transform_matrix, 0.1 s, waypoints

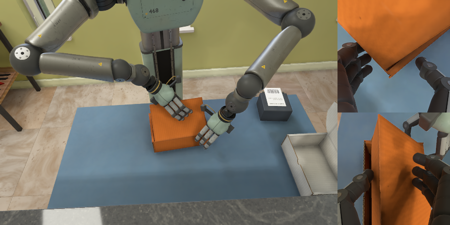R 386 -15 146, 22 63 -74, 97 -8 22, 61, tips 0 -42 145, 23 38 147, 0 38 147, -23 38 147. L 487 63 51, -11 -33 -94, -58 79 -21, 72, tips 0 45 145, 23 -46 146, 0 -44 147, -23 -44 147. Base. Camera 977 -178 858, -63 11 -77, 24 97 -6
right matrix: -0.079 0.972 0.222 0.386 0.772 -0.082 0.631 -0.015 0.631 0.221 -0.743 0.146; gripper: 0.061; thumb: 0.000 -0.042 0.145; index: 0.023 0.038 0.147; middle: 0.000 0.038 0.147; ring: -0.023 0.038 0.147
left matrix: -0.809 -0.577 -0.114 0.487 -0.517 0.790 -0.328 0.063 0.279 -0.207 -0.938 0.051; gripper: 0.072; thumb: 0.000 0.045 0.145; index: 0.023 -0.046 0.146; middle: 0.000 -0.044 0.147; ring: -0.023 -0.044 0.147
base: 0.000 0.000 0.000

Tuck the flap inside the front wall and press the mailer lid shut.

right matrix: -0.218 0.899 0.379 0.372 0.778 -0.074 0.623 -0.012 0.589 0.431 -0.684 0.125; gripper: 0.058; thumb: 0.000 -0.038 0.145; index: 0.023 0.038 0.146
left matrix: -0.813 -0.571 -0.114 0.485 -0.511 0.794 -0.329 0.062 0.278 -0.209 -0.938 0.051; thumb: 0.000 0.046 0.145; index: 0.023 -0.041 0.147; middle: 0.000 -0.044 0.146
